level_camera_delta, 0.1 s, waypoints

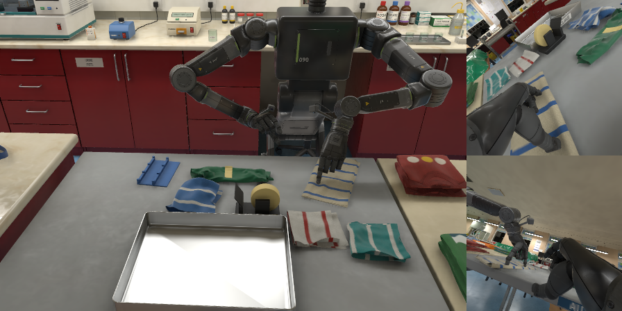R 162 669 1277, 51 43 -75, -2 -86 -50, 40, tips 15 9 124, 15 84 126, 6 43 74, -10 40 66, -21 39 59. L 290 707 1098, -13 99 5, 36 0 93, 70, tips 16 9 123, 15 -108 123, 6 -44 75, -10 -41 66, -21 -39 59. Base. Camera 1520, 0 51 86, 100 0 0

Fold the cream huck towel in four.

R501500500500500500501t500501500i500500500m500499499r500500501l501500499 L494502506500481501497t501499501i500501501m500500500r500500500l500500500 B500501500
